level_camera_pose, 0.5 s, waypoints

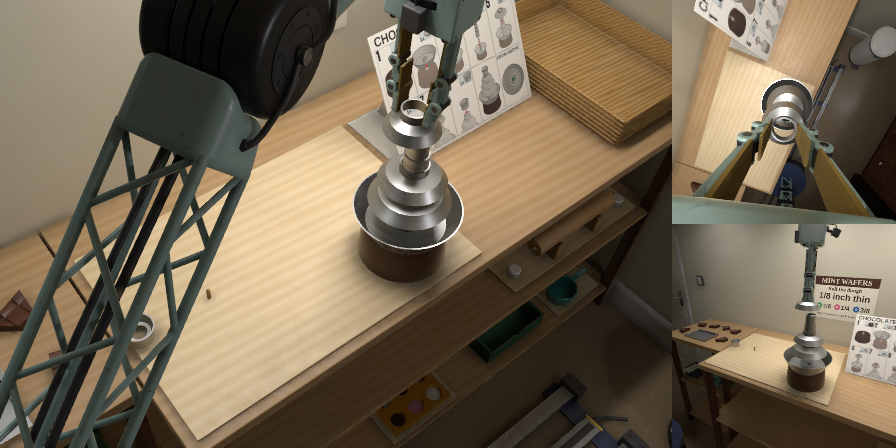R 158 792 920, -1 100 0, 79 1 -62, 46. Base. Camera 1187, 3 77 64, 100 -4 0
R540698480499600500579501438046 B500500500

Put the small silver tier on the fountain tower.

R541701479500600500579500438036
